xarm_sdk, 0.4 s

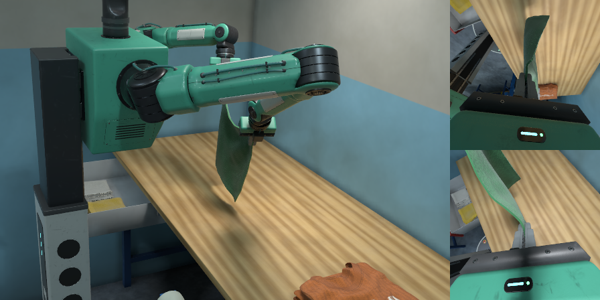R 489 -71 1098, 24 60 -77, 93 -36 1, 3. L 501 164 1201, -16 -35 -92, 89 -45 2, 3. Base. Camera -367 -1408 1696, 46 81 -37, 88 -47 6
right.set_servo_cartesian([488.6, -71.4, 1098.3, 179.3, -40.0, 69.1])
right.set_gripper_position(21)
left.set_servo_cartesian([500.8, 164.2, 1201.2, 178.7, 22.7, 62.7])
left.set_gripper_position(22)
base.move(0.0, 0.0, 0.0)

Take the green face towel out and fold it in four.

right.set_servo_cartesian([481.5, -99.8, 1116.1, 179.6, -37.5, 79.1])
right.set_gripper_position(9)
left.set_servo_cartesian([487.9, 149.2, 1174.1, 178.2, 30.5, 75.0])
left.set_gripper_position(0)
base.move(-0.1, 0.0, 0.0)
